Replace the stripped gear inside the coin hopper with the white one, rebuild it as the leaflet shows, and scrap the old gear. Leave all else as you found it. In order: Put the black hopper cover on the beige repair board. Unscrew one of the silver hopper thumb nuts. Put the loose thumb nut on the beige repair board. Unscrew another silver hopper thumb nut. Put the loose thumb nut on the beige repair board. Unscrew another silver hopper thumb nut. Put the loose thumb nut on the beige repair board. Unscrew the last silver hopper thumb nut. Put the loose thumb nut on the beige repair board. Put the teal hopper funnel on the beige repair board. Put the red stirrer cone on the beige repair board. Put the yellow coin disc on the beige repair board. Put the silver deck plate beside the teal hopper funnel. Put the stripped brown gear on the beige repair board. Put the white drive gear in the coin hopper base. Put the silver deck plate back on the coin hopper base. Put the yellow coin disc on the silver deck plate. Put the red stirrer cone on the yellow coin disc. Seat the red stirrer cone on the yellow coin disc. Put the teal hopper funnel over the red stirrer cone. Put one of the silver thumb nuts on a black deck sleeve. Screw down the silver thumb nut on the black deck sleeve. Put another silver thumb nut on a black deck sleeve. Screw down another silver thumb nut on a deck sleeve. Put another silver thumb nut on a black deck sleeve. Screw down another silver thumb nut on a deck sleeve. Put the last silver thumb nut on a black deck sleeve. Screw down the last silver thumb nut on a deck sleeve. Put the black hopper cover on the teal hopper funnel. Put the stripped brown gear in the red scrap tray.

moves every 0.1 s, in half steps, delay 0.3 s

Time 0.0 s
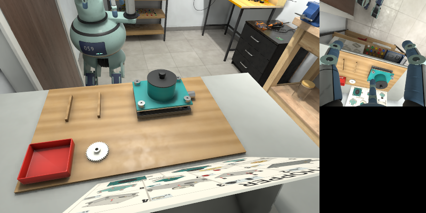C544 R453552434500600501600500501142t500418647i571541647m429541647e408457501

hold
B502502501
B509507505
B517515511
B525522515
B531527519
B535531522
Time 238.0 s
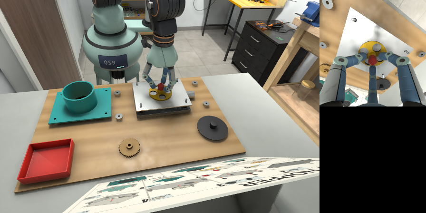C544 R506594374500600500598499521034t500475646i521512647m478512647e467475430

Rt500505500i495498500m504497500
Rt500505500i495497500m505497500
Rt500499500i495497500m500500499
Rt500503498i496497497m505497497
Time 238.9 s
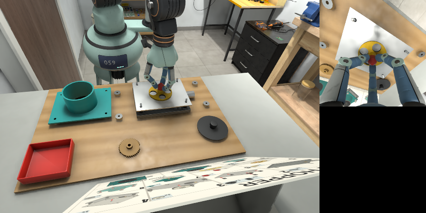C544 R506594374500600500598499521017t500484646i513508646m484509646e467475430

R500494500m510494495
Ri490494495m511493495
Rt500509496i489493494m512492494
Rt500510495i487493493m513492493
Rt500511495i487492492m514491492
hold
hold
R500500500
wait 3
Rt500507497i492496496m508495496
Rt500501499i499499499m501499499
Rt500498500i501501500m499501500
Rt500496500i503502500m497502500
Rt500493500i507504500m494503500
Ri507504500m494503500
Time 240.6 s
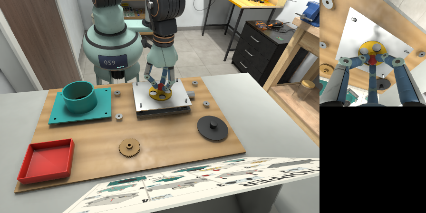C544 R506594374500600500598499521020t500482646i515508647m484509647e467475430

Ri505503500m497502500
Ri502501500
R498490499t500491500i508505500m493504500
R496464501t500479500i518510500m482510500
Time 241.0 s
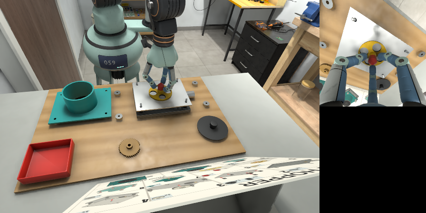C544 R506594374501600500598499521033t500476646i521512647m478512647e467475430

R480446498t500469500i527515500m473515500
R441452489t500470500i527515500m473516500
R405468481
R391486479
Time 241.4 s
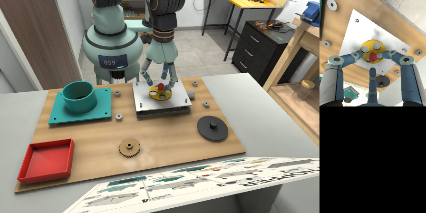C544 R505589374501600500598499521061t500461647i533519647m467519647e466474432

R385496479
R385502479
R383502478
R383502478
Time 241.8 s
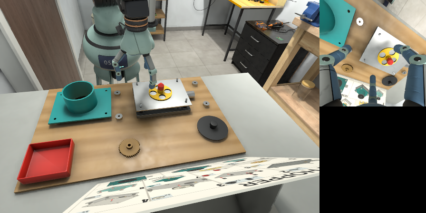C544 R482583370501600500598499521111t500436647i555531647m445532647e455469436

R383500478
R389502478
R401508480
R430520487
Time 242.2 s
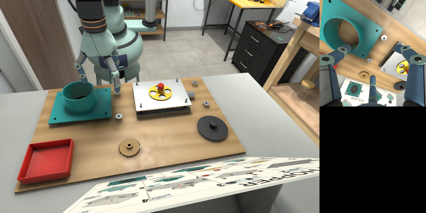C544 R456583365502600500598498521112t500436647i555531647m445532647e447468435

R460526493499498504500
R484516497
hold
hold
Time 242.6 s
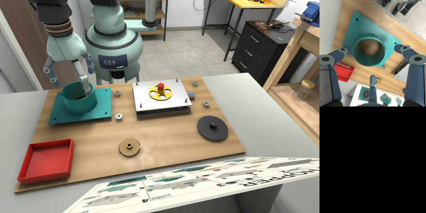C544 R440587362501600500598499521112t500436647i555531647m445532647e442470431

hold
R501518498500502500500
R501536498
R503542499
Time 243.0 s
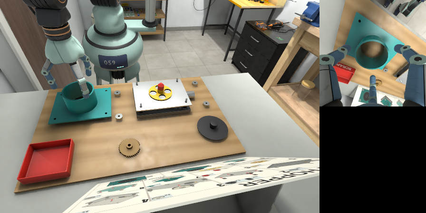C544 R440587362500600500598500522112t500436647i555531647m445532647e442470431

R503538499
R501528498
R500518500
R500508500
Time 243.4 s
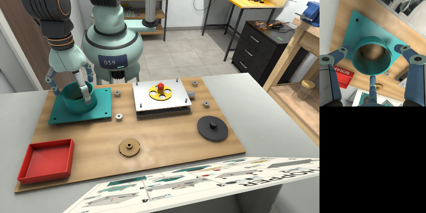C544 R440595362500600500598500521112t500436647i555531647m445532647e442473426

hold
hold
Rt500508500i496498500m503498500
hold
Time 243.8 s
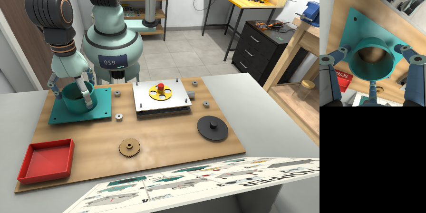C544 R440597362500600500598500521112t500436647i555531647m445532647e442474425

Rt500505500i496498500m503498500
Rt500498500i496498500m504498500
Rt500495500i496498500m504498500
Ri496498500m504498500
Ri496498500m504498500
Ri496498500m504498500
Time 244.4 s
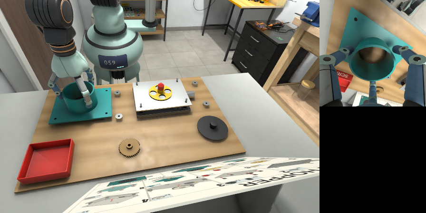C544 R440597362500600500598500521101t500441647i550529647m449530647e442474425

Ri499500500m504498500
Rt500505500i498499500m502498500
Rt500511500i490494499m510494499
Rt500518500i481489498m518490498
Rt500520499i475486496m524487496
hold
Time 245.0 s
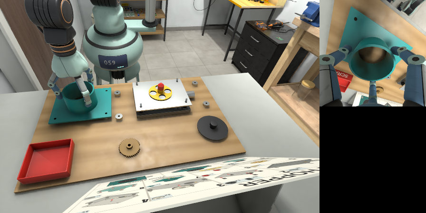C544 R440597362500600500598500521096t500441647i547527647m453527647e442474425

Rt500518498
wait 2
R500486500
R502468501
R512442502
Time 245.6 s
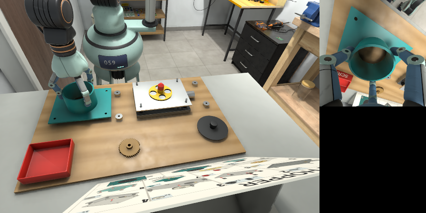C544 R440598362500600500598500521091t500444647i545526647m455526647e442474425

R526422504
R555422512
R585436518
R608460519
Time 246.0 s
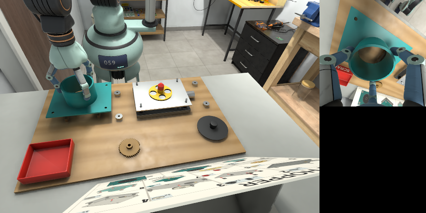C544 R442588362500600500598500521091t500444647i545526647m455526647e442471429

R616480519
R617494522501502498500
R619498523
R619500523
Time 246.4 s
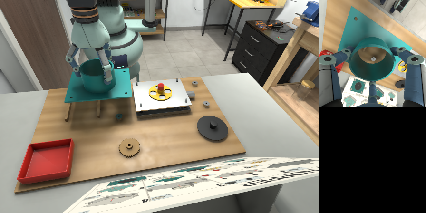C544 R464576366500600500598500521091t500444647i545526647m455526647e449466438

R617504522
R613514521
R601526519501502498500
R570538513
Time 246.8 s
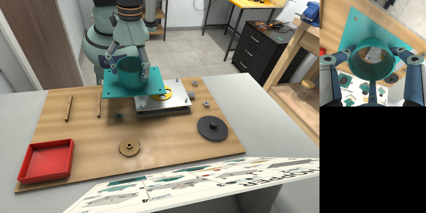C544 R487576370500600500598501520091t500444647i545526647m455526647e455467438

R534544507
R510528501
hold
R500500500
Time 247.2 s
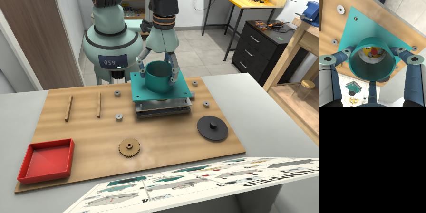C544 R506583374499600500598501519091t500444647i545526647m455526647e464471435

hold
hold
R500500500500496500500
R501502503500494500500
R501506503m524488496
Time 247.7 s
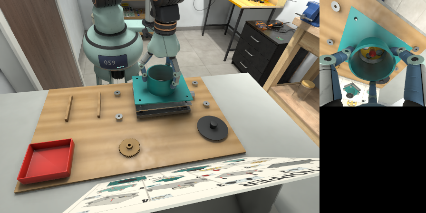C544 R506585374500600500598500519091t500444647i545526647m455526647e465473433

R500508500500498500500
R500510500
R500510500
R500510500
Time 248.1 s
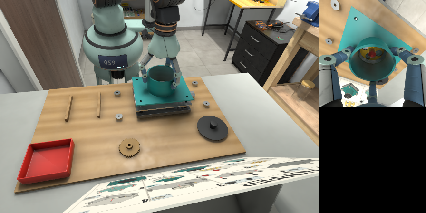C544 R506587374500600500598500522091t500444647i545526647m455526647e466473433

R500510500
R500510500
R500510500
R500510500
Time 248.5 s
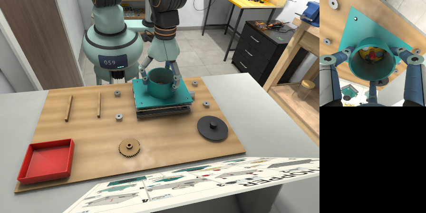C544 R507589374500600500598500522091t500445647i545526647m455526647e466474432

R500508500
R500504500
hold
hold
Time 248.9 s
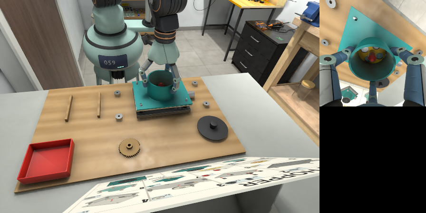C544 R506591374500600500598500522091t500445647i545526647m455526647e467475431

R500500500
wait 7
Rt500513499i481490497m518490497
Rt500504500i494497500m506497500
Rt500499500i501500500m499501500
Rt500497500i503501500m497502500
Rt500495500i504502500m496502500
Rt500491500i509505500m490505500
Rt500494500m492504500
Rt500498500i505503500m495503500
